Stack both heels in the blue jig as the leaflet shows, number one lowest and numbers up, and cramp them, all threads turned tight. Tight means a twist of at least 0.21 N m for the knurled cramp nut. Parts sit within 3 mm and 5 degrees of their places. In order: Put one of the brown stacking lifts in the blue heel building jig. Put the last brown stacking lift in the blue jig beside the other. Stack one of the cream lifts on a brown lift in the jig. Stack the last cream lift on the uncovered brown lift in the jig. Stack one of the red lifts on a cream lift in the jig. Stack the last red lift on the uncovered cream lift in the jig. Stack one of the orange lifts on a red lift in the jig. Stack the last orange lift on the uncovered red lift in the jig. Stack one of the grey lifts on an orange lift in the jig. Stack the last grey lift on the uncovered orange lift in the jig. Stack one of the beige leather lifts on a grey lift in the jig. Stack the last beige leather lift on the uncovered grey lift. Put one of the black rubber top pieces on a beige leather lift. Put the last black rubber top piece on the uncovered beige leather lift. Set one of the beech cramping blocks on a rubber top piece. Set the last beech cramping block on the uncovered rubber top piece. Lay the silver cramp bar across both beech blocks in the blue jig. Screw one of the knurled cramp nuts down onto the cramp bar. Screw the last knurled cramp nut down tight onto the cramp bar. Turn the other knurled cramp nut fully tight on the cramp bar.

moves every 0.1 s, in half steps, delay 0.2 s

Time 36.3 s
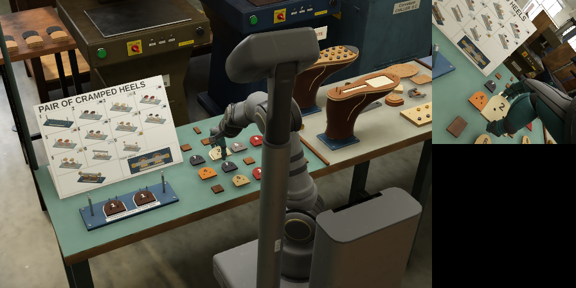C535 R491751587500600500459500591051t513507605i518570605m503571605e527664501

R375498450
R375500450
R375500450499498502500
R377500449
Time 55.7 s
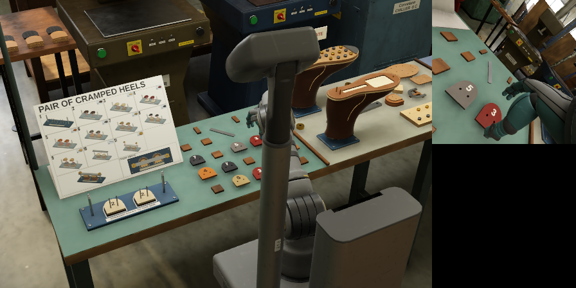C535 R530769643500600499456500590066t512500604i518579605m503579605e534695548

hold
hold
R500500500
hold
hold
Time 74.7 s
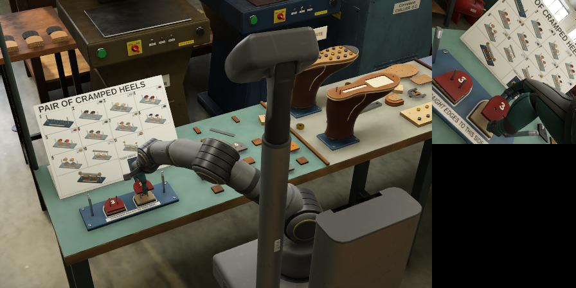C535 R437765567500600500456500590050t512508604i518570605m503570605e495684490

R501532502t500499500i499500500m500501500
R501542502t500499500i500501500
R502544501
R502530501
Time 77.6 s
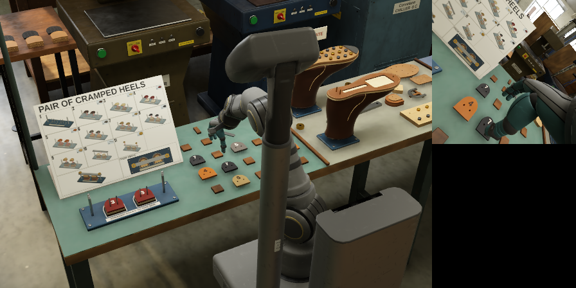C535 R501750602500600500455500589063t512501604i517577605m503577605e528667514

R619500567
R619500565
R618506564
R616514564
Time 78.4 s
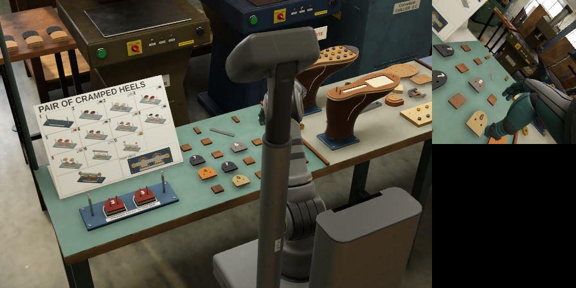C535 R542754626500600499455501589063t512501604i517577605m503577605e538679536

R558572530
R538562520
R520542511
R509524506
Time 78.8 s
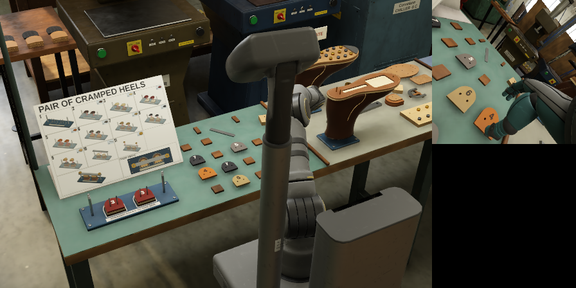C535 R556767633500600499455501589063t512501604i517577605m503577605e544689545

R504510501
hold
hold
hold
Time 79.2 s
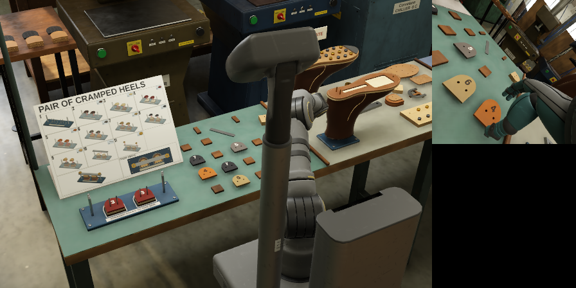C535 R558771634500600500455500589063t512501604i517577605m503577605e545691546

hold
hold
R498500499
hold
hold
R498500499
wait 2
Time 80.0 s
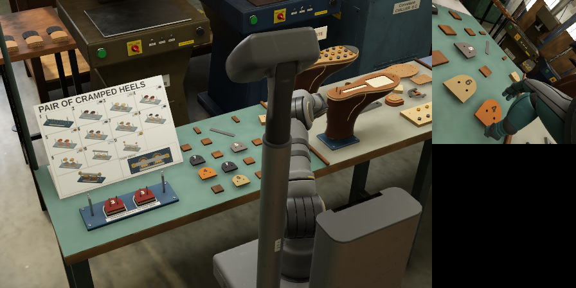C535 R557771634500600500455500589063t512501604i517577605m503577605e545690546

R500514500t500501500
R502530501t500506501i500496501m500498500
R502538501499502502500t500502500i500498500
R500534500t500507500i500496500m500498500
Rt501512500i500493500m500496500
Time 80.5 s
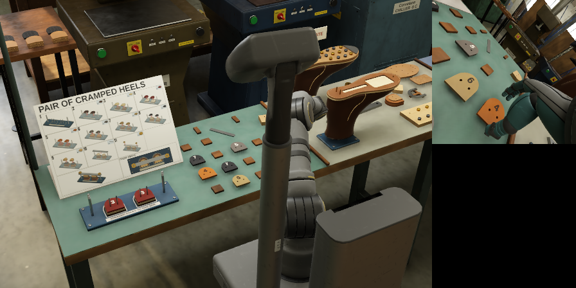C535 R557775634500600500455500589058t513504605i517575606m503576605e546692547

R500510500t500498500i500501500m501500500
R500502500m500501500
Rt500492500i501504500
Rt500496500
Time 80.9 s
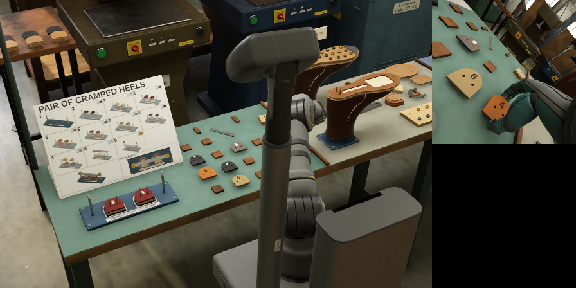C535 R557778634499600500456500590055t513506605i517574606m504575605e546693548

Rt500501500i500498500m500497500
R500500500t500505500i500497500m500495500
R500502500t500508500i500497500m500495500
Rt500503500i500496500m500495500
R500500500t500502500
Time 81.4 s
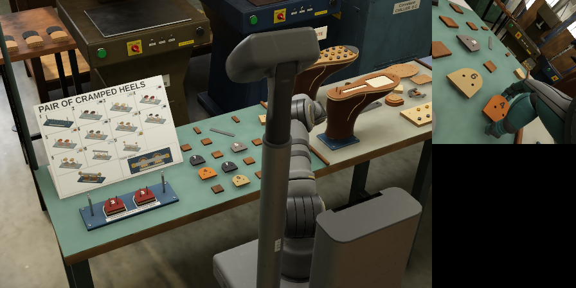C535 R557778634499600500456500590055t513505605i518574606m503572605e546693548

R500492500t500498500i500496500m500499500
R498480499t500504500i500498500m500499500
R491458496t501515498i500492499m500496499
R480436489t502526495i499486498m500492498
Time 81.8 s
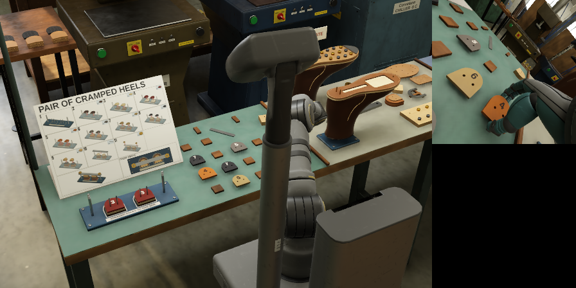C535 R557778634499600500456500590051t513507605i518570606m503570606e546693548

R464414480t502527495i499484498m500490498e467446460
R446404471t501525495i499483498m501488498
R428406460t500520496i500486498m501490498
R413416452t500515498i500489499m501492499
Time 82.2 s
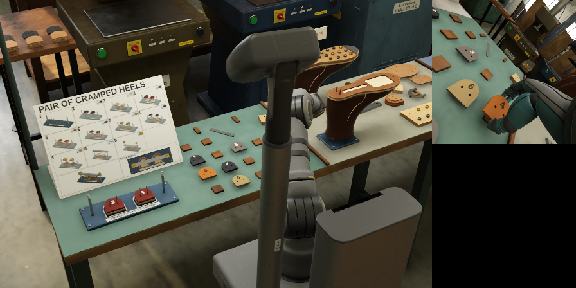C535 R553766631499600500456500590046t513510605i518570605m503569605e542684542

R399438444t500511499i500492499m500494499
R390460440t500509499i499495499m500495499
R384480438t500507500i499497500m500496500
R382490438t500506500
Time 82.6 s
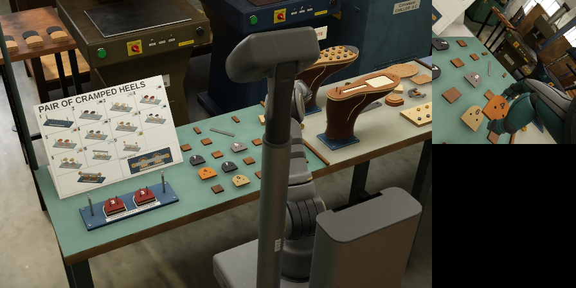C535 R537752623499600500456499590047t513509605i518569605m503569605e535673529

R382496436t500507500
R382498436t501511499i500494500m501495499
R382500436t501516498i500491499m501493498
R382500438t501519498i500490499e467490452
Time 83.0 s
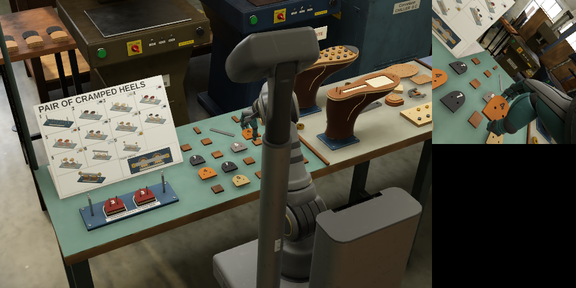C535 R516750611499600500456500590048t513508605i518569605m503569606e531668518

R381500435t501517498
R381500435t500514498i499492499m500494499
R382500436t500513499i499494499
R382500436t500511499m500495499
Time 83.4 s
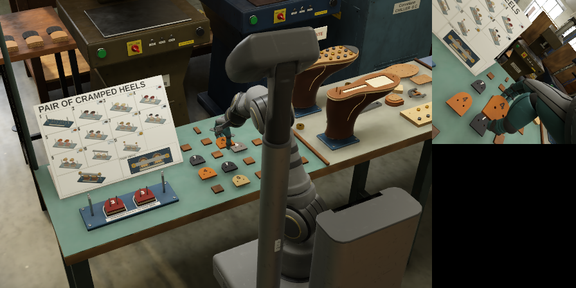C535 R495750600499600500456500590047t513509605i518568605m504568605e525667510

R382498436t500510499i499495499
R381498435500500500500i500495500
R382500436t500509499i500496500m500496499
R382500438e435532448
